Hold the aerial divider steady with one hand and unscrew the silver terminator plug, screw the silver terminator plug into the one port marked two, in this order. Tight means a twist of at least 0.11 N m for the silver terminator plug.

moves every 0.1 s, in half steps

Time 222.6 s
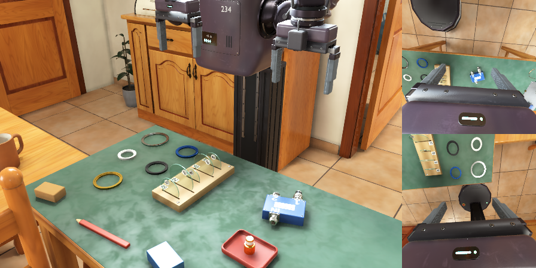C527 R485561480500600500425500566110e466477560 L551569433500600500575500434110e610494480

R500498504500500500460 L500498502
R496502498498516498460 L495504491500506500500
R491506489492542495460 L489512473500516500500
R490508485489570493500 L484518458500536500500
R491508487487592489460 L484520456500554500500
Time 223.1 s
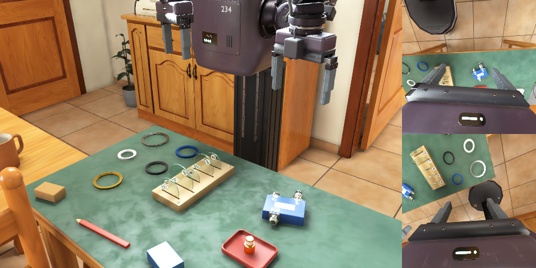C527 R483562477503600494457507590077e460479559 L549572426500600501560501420110e606493477

R493506489488602485460 L486520462498566500500
R495502491488606481466 L487516468498568502500
R497502494490606477500 L489516473498568502500e479504472
R499504492493604475500 L491518473498568500500e479506472
R497504490493604471500 L491520471500570500500e479510470
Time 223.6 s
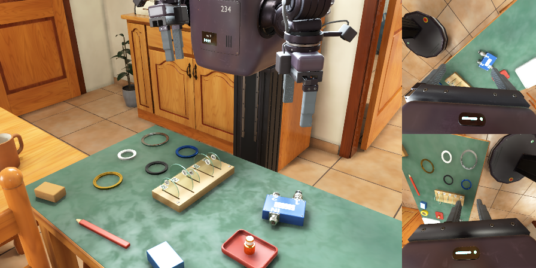C527 R482564474509597478554513583036e443486559 L546578416500600500499500400110e599492470

R497504492493602467500 L489520471500570500500e479512470
R495504493496602463500 L489520473498568500500e481514468
R497502494498602460500 L489518473498568500500e481512470
R497502492498600458500 L491520473498568500500e479510474
R497504492499598454500 L491524475500568502500e481514474
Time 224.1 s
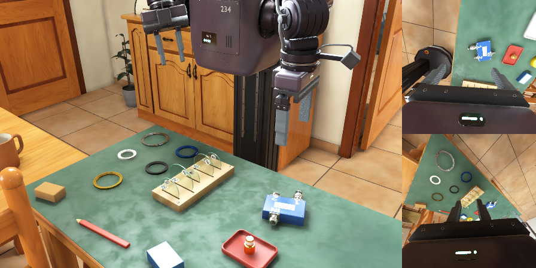C527 R481565470516591463599483502036e429497560 L543584408501600500438500421110e594495463

R497504494501596450500 L490524477500568500500e481514474
R497504494503594448500 L490524477498570500500e481516472
R497502492504592446500 L490524477498570500500e476512477
R497502494506592442500 L492526477500568500500e472508481
R497504494508590439500 L492526479500568500500e476514477
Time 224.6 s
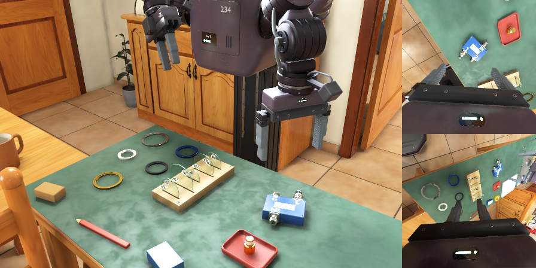C527 R480566468522583449544445430036e419509562 L540592400501600500403501476110e589499457

R497504494507586434500 L494528479500568500500e478514480
R497504494509584433500 L492532479500564502500e478518478
R497502494511582431500 L492534479498560502500e478520476
R497502494511580429500 L492536479498546500500e476518477
R497502494512578425500 L494538481498528500500
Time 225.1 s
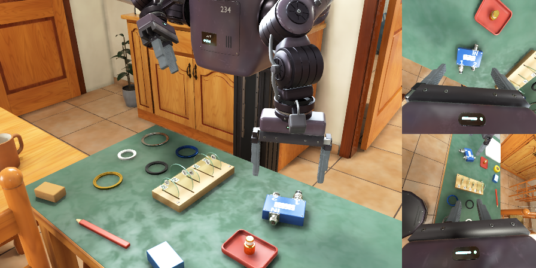C527 R479567465528572436447456428036e412522566 L538602394500600500404500528110e583503451

R497502494512574423500e482548514 L495526489500516500500
R497504494514572421500 L498510498
R498502496517568417500
R498502496517566415500
R497504494517562413500e490548519
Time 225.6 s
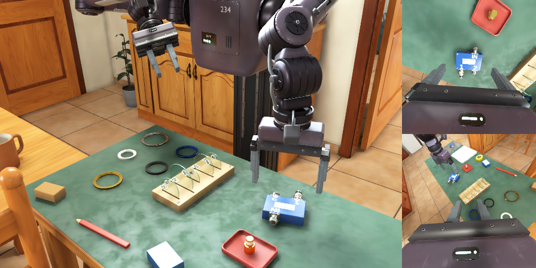C527 R478568463532558425406527480036e408536570 L538605393500600500406500533110e581504449

R497502494517560411500
R494504495519556412500
R495506493520552410500
R495506493516542423500
R497506494509526449500e508576499
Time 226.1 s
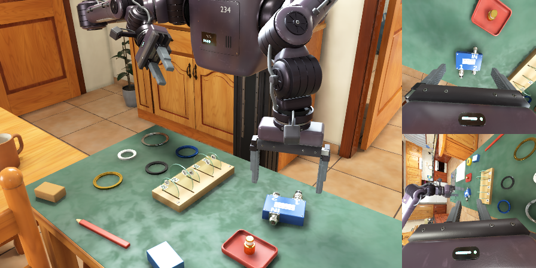C527 R477570460536545418454585526036e406550575 L538605393500600500406500533110e581505449

R497508494508516467500e518616486
R496508498504512478500e524606484
R496504502501506490500e515554495
hold
R500496502500500500500
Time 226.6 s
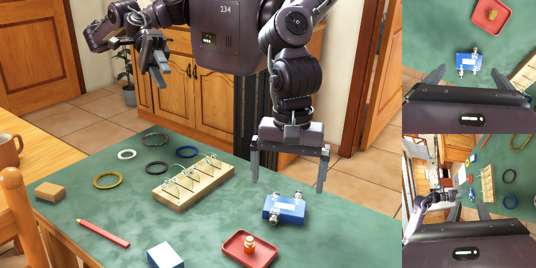C527 R476572459536542417468589531036e409569574 L538605393500600500406500533110e581504449

R500498502
hold
hold
hold
R501496506 L499494506
hold
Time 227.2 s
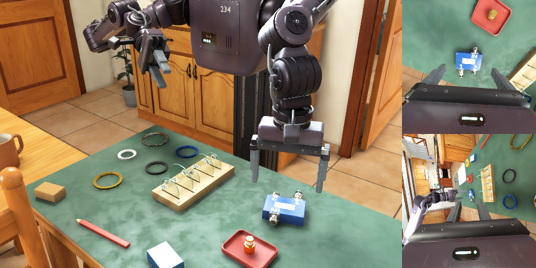C527 R476571459536542417468589532036e409568573 L538604393500600500406500533110e581504449

hold
hold
L502518502
L504536504
L504548504
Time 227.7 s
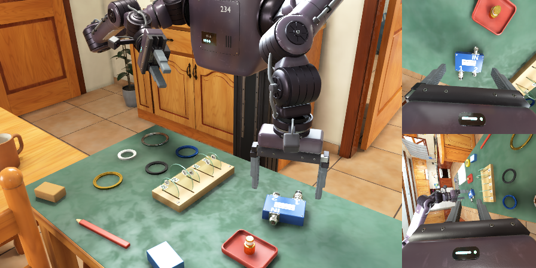C527 R476571459536542417468589532036e409568573 L538610393500600500406500533110e582506448

L502550502498500502486
L502546502
L502536504
L500526502
L498518502
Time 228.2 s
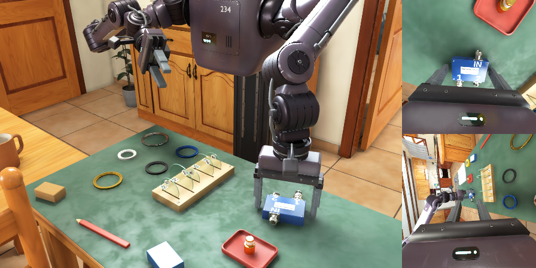C527 R476571459536542417468589532036e409568573 L538621393500600500406500533096e581511445

L500508502500500500460
L502500504500500500460
L502498504498500500460
L500494504498500500490
L500480504500500498490
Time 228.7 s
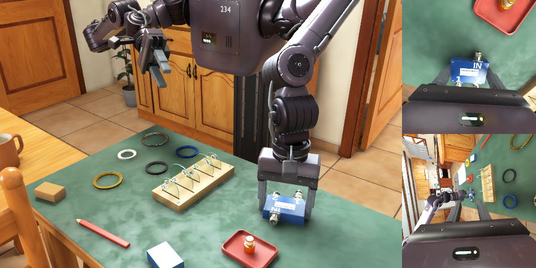C527 R476571459536542417468589532036e409568573 L538621393500600499406500533080e581512445

L500462502500500500490
L496440504
L493420507502496504500
L482402514507484509500
L472394521510472515500
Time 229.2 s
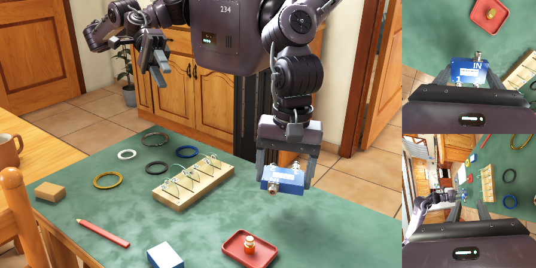C527 R476571459536542417468589532036e409568573 L535601395495600502403494525080e584505450

L452398531514464520500
L435410541518458522500
L418434552522458522500
L405458560524460521500
L399480564524460521500
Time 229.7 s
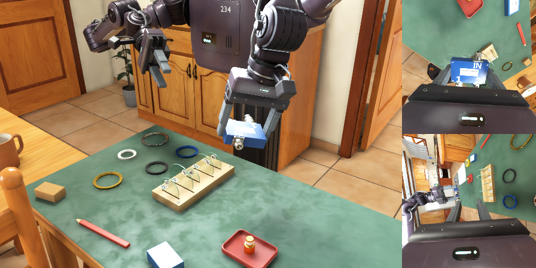C527 R476571459536542417468589532036e409568573 L514584408472595514405474484080e590505452

R500500502 L397496564526460521500
R505504494 L403504564526464519500
R510510481 L409508559525468515500
R515516467 L422510550519476512500
R518520460 L435508541513486509500
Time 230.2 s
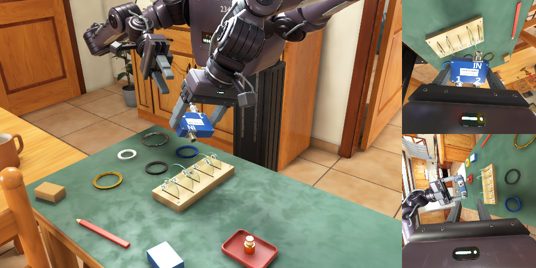C527 R479574453536542417468589532036e411570569 L490586422455586522418469452080e590514446

R520520460 L452506531508494505500
R518518466 L467504523502498502500
R513514475 L482500514
R510510483
R505504492 L500496504
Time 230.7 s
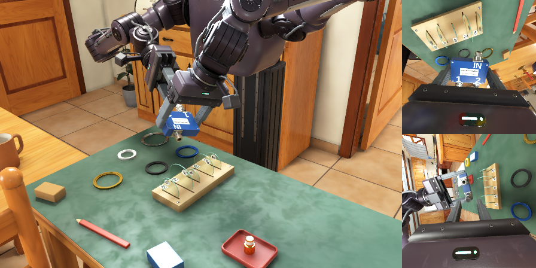C527 R482579445536542417468589532036e414573560 L484587426453585523419469450080e587514445

R502500500
hold
hold
R505502490500500500497
R510508477
R513510471 L502498502
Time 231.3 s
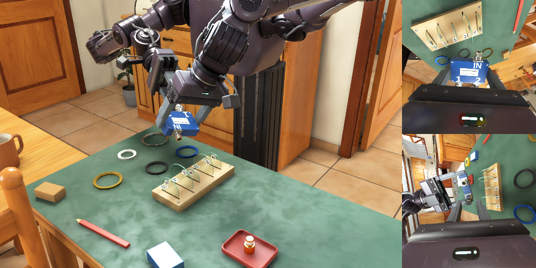C527 R484580441536543417468589532033e416574557 L484587426453585523419469450080e587514445

R513510473
R510510481498502500500
R505506488
R503502494
R502498500
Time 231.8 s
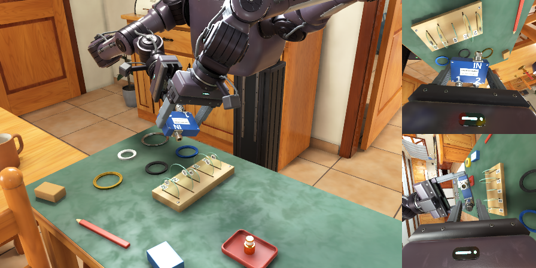C527 R486582436536542416468589532033e418576553 L484587426453585523419469450080e587514445

hold
R500498504500500500467
hold
hold
hold
hold
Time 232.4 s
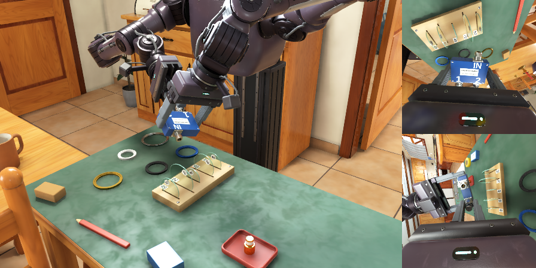C527 R486582436536542417468589532019e418576553 L484587426453585523419469450080e587514445

hold
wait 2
R500496502482478540500
R500498502465458583500e482454498
R500498504458452596500
R500498504458452596500
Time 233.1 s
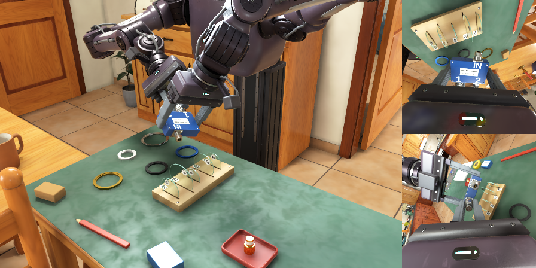C527 R486582436536542417420559495019e415568553 L484587426453585523420469450080e587515445

R500498504458452596500e486446499
R500498504458452598500
R500496502460452598500
R500496502460452598500
R500498502458452596500e494448497
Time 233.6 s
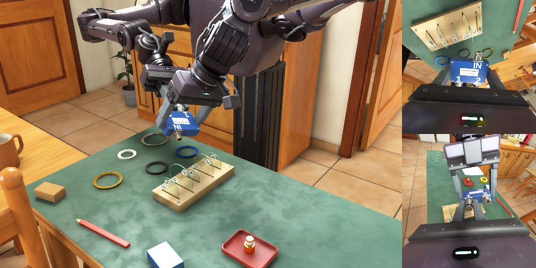C527 R486582436536542417422465448019e412555553 L484587426453585523419469450080e587515445

R500498504458452596500
R500496504458452596500
R500498502458452596500
R500498502458452596500e504448496
R500498504458452598500
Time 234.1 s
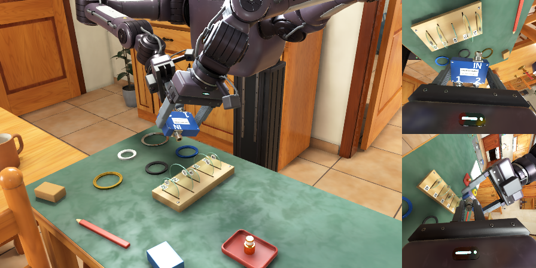C527 R486582437536542417510410459019e413541552 L484587426453585523419469450080e587515445

R500498504458452598500
R500498502458452596500e513450491
R500496502458452596500
R500496502458452596500
R500498504458452596500e521450490
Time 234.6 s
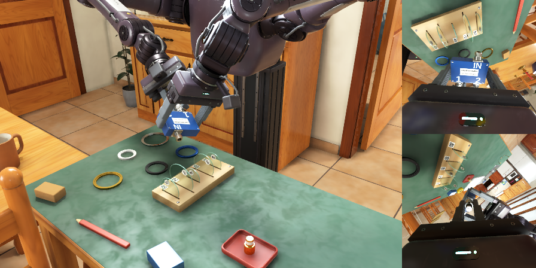C527 R486582437536542417587454514019e416527551 L484587426453585523419469450080e587514445

R500498504458452596500 Le494508495
R500498502460452596500
R500498502460452598500
R500496502458452596500
R500498504458452596500e521472490
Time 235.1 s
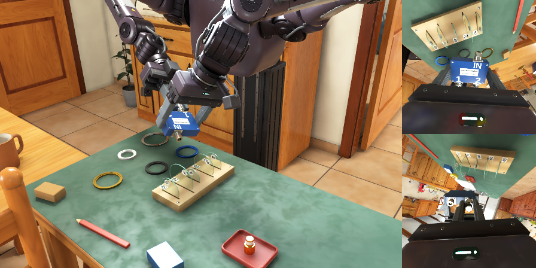C527 R486582437536542417569548554019e424513548 L484587426453585523419469450080e587516445

R498498504458452596500e509490495
R498498504458452596500e500502498
R498496504458452596500e511490495
R499496506458452598500
R499496506458452598500
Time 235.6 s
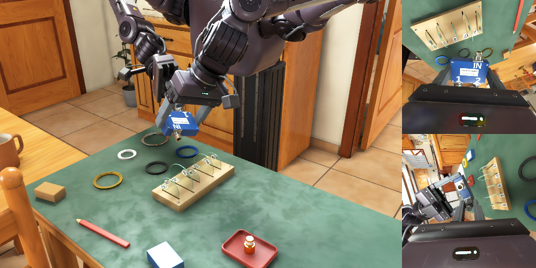C527 R486582437536542417474590534019e428508547 L484587426453585523419469450080e587515445

R499496506462456591500e550454485
R498496504476472556500
hold
hold
hold
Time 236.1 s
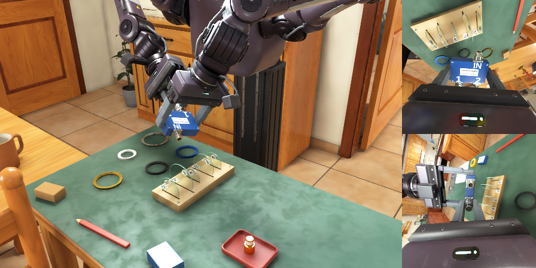C527 R486582437536542417441579514019e435501545 L484587426453585523420469449080e587515444

R499496506500502500512
hold
hold
R498498504
hold
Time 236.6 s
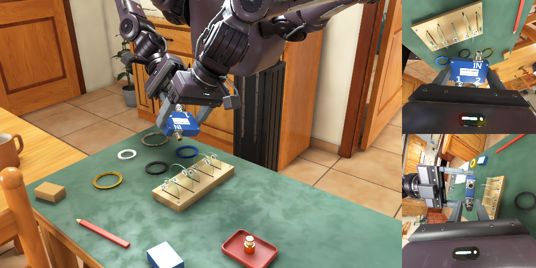C527 R485582437535542416440579515031e435501546 L484587426453585523419469450080e587515444

hold
R502498504503502492500
R502498504517520457500e482518502
R500500504534540421500
R500500504542548404500
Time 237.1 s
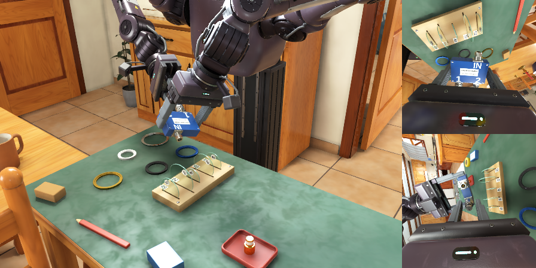C527 R486582437536542417481591538031e431505547 L484587426453585523419469450080e587515444

R500498502540550402500
R500500502540550402500e461552508
R502500502542550402500
R502498502542550402500
R500498504540550402500
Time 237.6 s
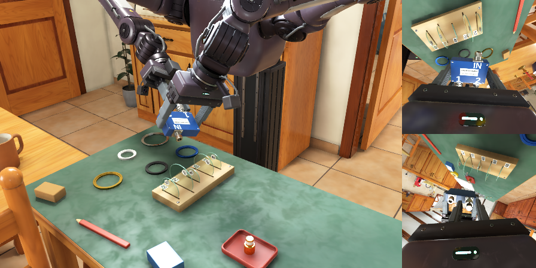C527 R486582437536542417575541553031e420519550 L484587426453585523419469450080e587515445

R500498504540550402500e475552507
R500498504540548402500
R502498502542550402500
R500498502542550402500e485550505
R500498502540550402500
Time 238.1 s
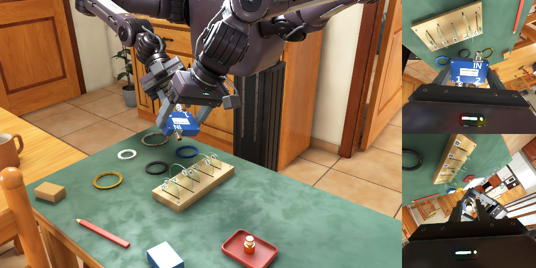C527 R485582437536542417583445508031e414533552 L484587426453585523419469450080e587515445

R500498502540550402500
R502498502542550402500e494552499
R500498502542550402500 Le494500497
R500498504540550402500e496548504
R500500504540550402500
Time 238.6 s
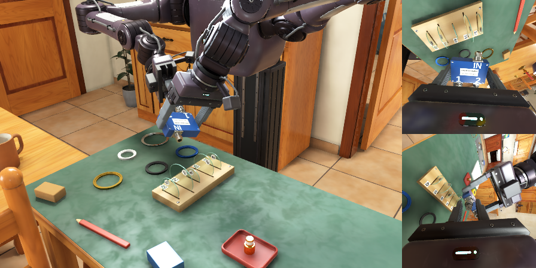C527 R486582437535542416497411454031e412548553 L484587426453585523419469450080e587516444

R502494502540550402500
R502500502542548402500e506546497
R500498502542548402500
R500498502542550402500
R500500502542550402500
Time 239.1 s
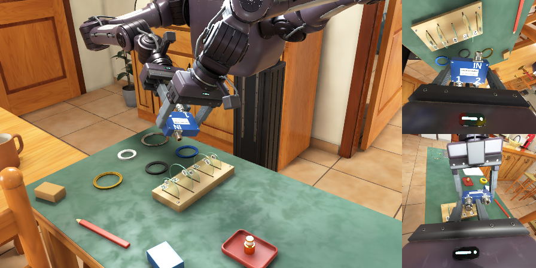C527 R486582437536542417414479453031e413561553 L484587426453585523419469450080e587516444

R502500502540550402500e514550499
R502498504540550402500
R502498504540550402500
R500498502542550402500e521548496
R500498502540546408469
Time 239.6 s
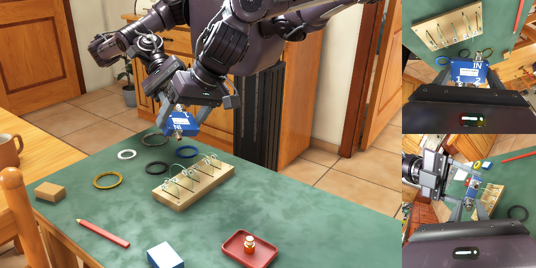C527 R486582437536542417429570505031e418575553 L484587426453585523419469450080e587515444

R500498502524528442500
hold
R500498504500502498500
R500498504
hold
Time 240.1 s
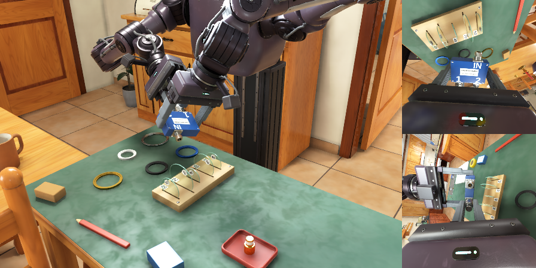C527 R486582437536542417442580516019e420579553 L484587426453585523419469450080e587515444

R500498502497496508500
R500498502481478542500
R500498504466460579500e478456502
R500498504460452594500
R500498504458450598500
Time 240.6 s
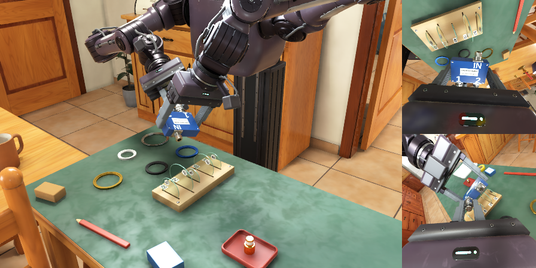C527 R486582437536542417409533477019e416572553 L484587426453585523420469449080e587516444

R500498504458450598500e484448500
R500498504458452598500
R500498504457452600500
R500498504457450600500e492448495
R500498502458450598500
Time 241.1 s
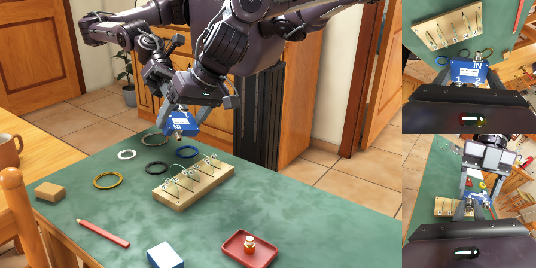C527 R486582437536542417445438444019e413558554 L484587426453585523420469449080e587516444

R500498502458452598500
R498498504458452598500e496448498
R498498504458452598500
R500498502458452598500
R500498502457450600500e505452494
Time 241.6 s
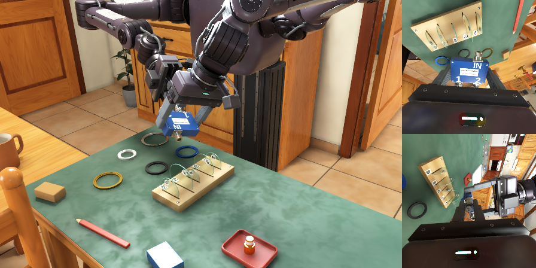C527 R486582437536542417543414475019e412544553 L484587426453585523420469450080e587515444

R500496502458450598500e509444493
R500496502458452598500
R500496504456452598500
R500498504458450598500e515450492
R500498502458450598500
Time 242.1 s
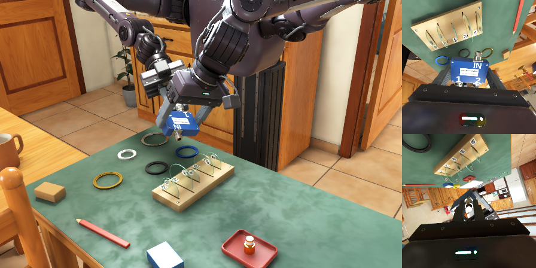C527 R486582437536542417593487534019e415529551 L484587426453585523419469450080e587516444

R500498502458450598500
R500498502458450598500e525446489
R500496502458450598500
R500496504457450600500
R500498504458452598500e535450488
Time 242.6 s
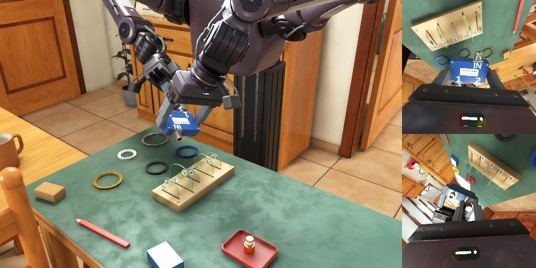C527 R486582437536542417536576554019e422515549 L484587426453585523419469450080e587515444

R500498504458452598500
R499496506458450598500
R499496506458450598500e546454485
R499496506460454592500
R499498506476472558500
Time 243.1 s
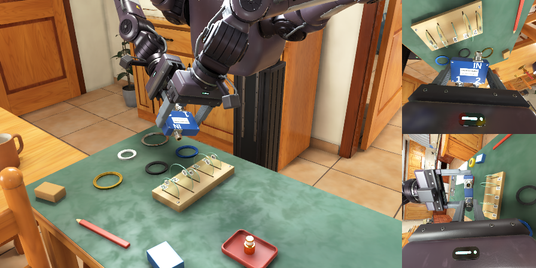C527 R486582437536542417443581517019e434501546 L484587426453585523419469450080e587515444

R499498506492490519500
hold
hold
R500498504500502498512
R500498504
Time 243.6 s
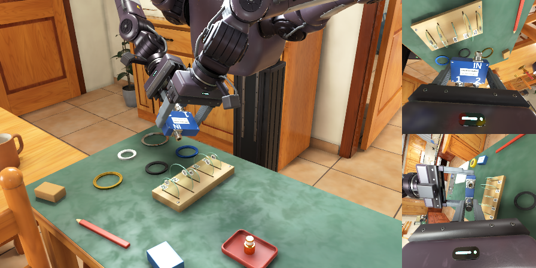C527 R486582437536542417441579515019e435501545 L484587426453585523419469450080e587515444

hold
hold
R499498506500500500500
hold
R500498504503504492500
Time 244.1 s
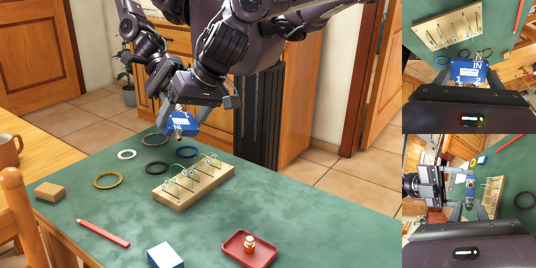C527 R485582437536542417441579515031e435500546 L484587426453585523419469450080e587515444

R500498502517522457500
R502500502532540421500
R500500504540548404500e457546510
R500498504542548402500
R502498502542548402500
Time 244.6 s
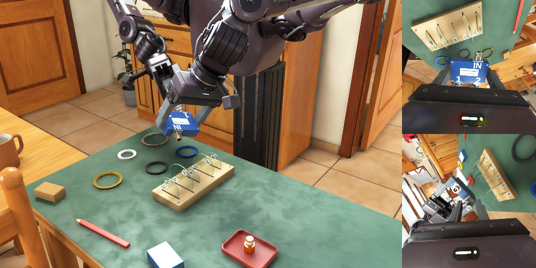C527 R486582437536542417523583552031e425510548 L484587426453585523419469450080e587516444

R500498502542550402500
R500498502540550402500e469552507
R500498504540550402500
R500498504542550402500
R500498502542550402500
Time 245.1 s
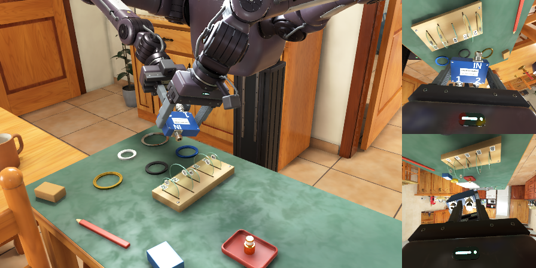C527 R485582437536542417591502540031e417525551 L484587426453585523419469450080e587516444

R500498502540550402500e484552502
R502500502540550402500
R502498504542550402500
R500498504542550402500e492548503
R500498502540550402500
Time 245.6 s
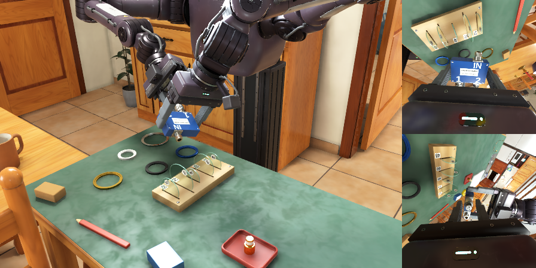C527 R486582437536542417556419483031e413539553 L484587426453585523419469450080e587516444

R500498502540550402500
R500498502542550402500e498550500
R500498502542550402500
R502498502540550402500
R502500502540550402500e504550500
